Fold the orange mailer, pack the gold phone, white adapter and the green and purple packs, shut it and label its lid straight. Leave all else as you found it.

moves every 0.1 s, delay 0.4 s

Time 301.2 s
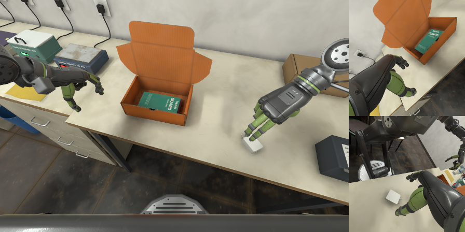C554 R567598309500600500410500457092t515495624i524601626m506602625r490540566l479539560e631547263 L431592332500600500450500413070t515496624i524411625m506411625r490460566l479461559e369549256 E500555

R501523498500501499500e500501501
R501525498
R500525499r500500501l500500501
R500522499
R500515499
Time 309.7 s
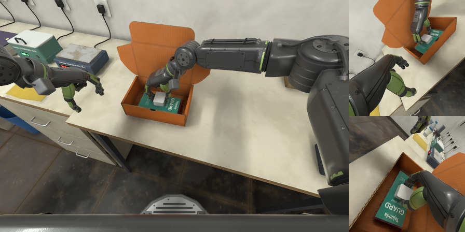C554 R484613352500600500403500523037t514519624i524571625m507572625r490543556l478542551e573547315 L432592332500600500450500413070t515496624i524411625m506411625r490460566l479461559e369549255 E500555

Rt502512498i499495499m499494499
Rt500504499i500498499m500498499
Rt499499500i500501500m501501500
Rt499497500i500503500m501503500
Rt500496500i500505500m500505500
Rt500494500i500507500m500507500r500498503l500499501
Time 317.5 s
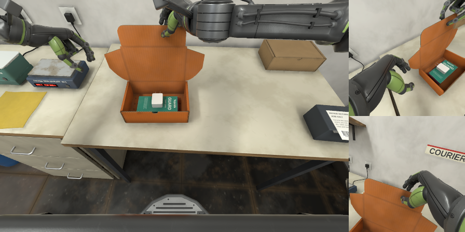C554 R491556370449576540500453588021t515529624i524566625m506564625r490540566l479539559e589526306 L428574357545589491474503403037t515480624i524428625m506428625r490460566l479461559e374548270 E500555

R502499498501500500500t500505500i500495500m500495500 Le503501504
R501500491508500499500t499505500i500495500m500495500
R500503483516500499500t499505500i500495500m500495500
R500504480519500500500t499500500i499500500m500495500
R500507481520500500500t500506498i499495498m500499499r500500499 L502499499
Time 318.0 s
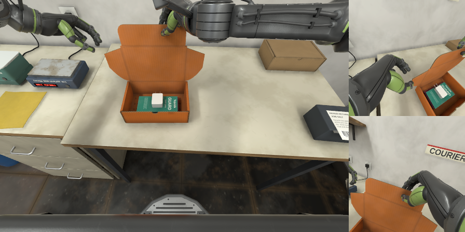C555 R491556370449576540500453588008t516534625i524559625m506558625r490540566l479539559e590526305 L433570372567574493490499400033t515477624i523430625m506429625r490460566l478461560e380549279 E500555

R500510482520500499500t501512495i498492496m499497497r500500497l501501498
R500512482520499499500t501517494i498488496m499494496e499525504
R500515483520499499500t501514494i497487495m499493496r500500497l501500497e497526504
R500519484520500499500t500512495r500500497l500500498e494528505
R500525485519500499500t500511496i497486495l500500498
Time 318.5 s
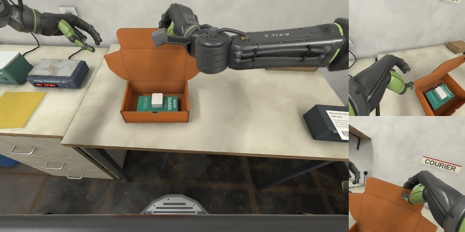C554 R491557363450561561500429571002t516539624i524558626m506553625r490540566l479539559e591537307 L433569372567574493490500400034t515478624i523429625m506429625r490460566l478461560e380549280 E500555

R500531488518499499500t500512495i498488496r500500497l500500498
R499537493516499500500
R499535497514499500500r500501497l500501498e490530502
R500524499508499499500i499493498l500501498
R500510500501499499500t503514494i499495498l500501498 L501499498t500496500i500504500m500503500
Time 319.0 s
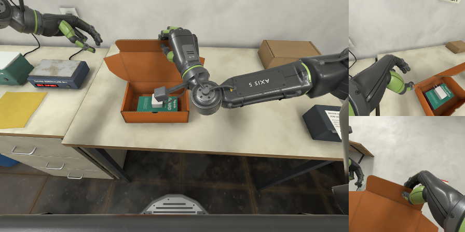C554 R491561356450537578500410543000t516543623i523558626m506554625r490541561l479540556e590548310 L433570373567574494490500400034t515478624i523429625m506429625r490460566l478461560e380549281 E500555

R500493502493500500500i500496499r499501498l500501498 L506504497i500501500m500501500l500500499
R500481505486500500500 L512511498i500503500m500503500l501500500
R501477509482500500500e507471499 L516515498t500497500i500501500r500500499
R501478511482500500500 L516515498t501491498i500504499m500505499r500500497l500500498
R501479514483500500500 L515514497t500499500i501500500m500501500r499500500l500501500
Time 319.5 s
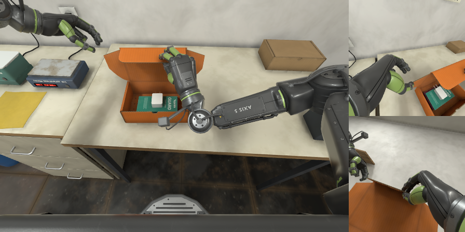C554 R491571354450521584500403525000t515541623i523554625m506557625r490541557l478541552e588558309 L433570372567574494490500400031t515476624i523431625m506430625r490460566l478461560e380549280 E500555

R501482515484500501500i498494498m500492497r500501499 L514514497t500494499i500503500m500503499r500500499l500500499
R501488509490500501500 L510508497t499502501i500499501m500500501r500500501l500500501
L504502498t499504501m500498501r500500501
Lm500498501
R501498499
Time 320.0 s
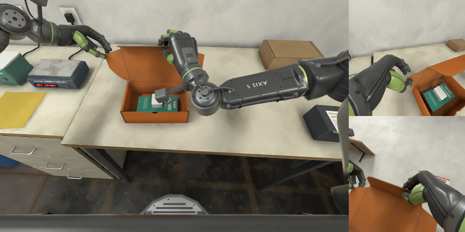C554 R491563358450544575500413550000t516542623i524555626m506554625r490542556l478541551e591547308 L440578372566574493490500400020t516469623i524434624m506434624r490460564l479461558e380552280 E500555

hold
hold
R502498499 L502498499
R502497498
L502498499
